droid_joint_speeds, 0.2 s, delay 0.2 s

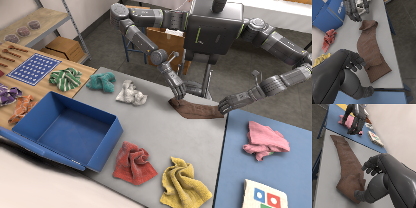R joints 125 58 -126 128 66 -22 31, 451 -113 861, 16 21 -97, 58 77 26, 54, tips 15 12 125, 21 82 126, 4 81 125, -13 82 122, -27 84 110. L joints 88 56 -76 107 102 -63 -28, 478 160 851, 0 0 -100, -26 97 0, 55, tips 14 -12 125, 21 -82 125, 4 -82 126, -13 -82 122, -28 -85 109. Torso joints 181. Base. Camera 964 -108 1514, -53 -14 -84, -25 97 0

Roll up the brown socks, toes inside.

[-0.36, 0.22, 0.09, 0.02, -0.43, 0.27, 0.02, 0.53, 0.005, 0.013, -0.003, 0.000, 0.000, 0.000, 0.000, 0.000, 0.000, 0.000, -0.006, 0.000, 0.000, -0.009, 0.000, 0.00, 0.00, 0.00, 0.00, 0.00, 0.00, 0.00, 0.42, 0.000, 0.000, 0.000, 0.000, 0.000, 0.000, 0.000, 0.000, 0.000, 0.000, 0.000, 0.000, 0.000, 0.000, 0.000, 0.000, 0.000, 0.000, 0.00]
